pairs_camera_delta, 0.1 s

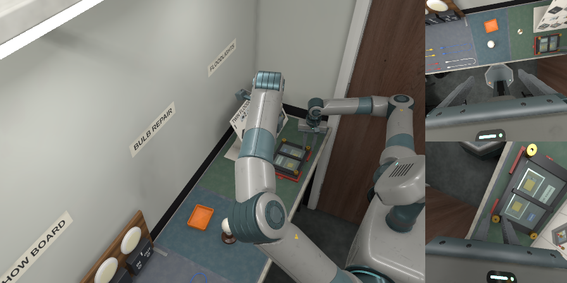R 482 29 1741, 6 71 70, -98 -10 19, 30. L 156 42 1054, 6 71 70, 49 -63 60, 128. Base. Camera 1329, -6 -71 -71

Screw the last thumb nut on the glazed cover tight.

R: position x=+0 y=-1 z=+0 rotation rx=-2.0 ry=-27.8 rz=-27.3 | L: position x=+0 y=+0 z=+0 rotation rx=+0.1 ry=+0.0 rz=+0.0 | base forward=+0 left=+0 turn_left=+0.0
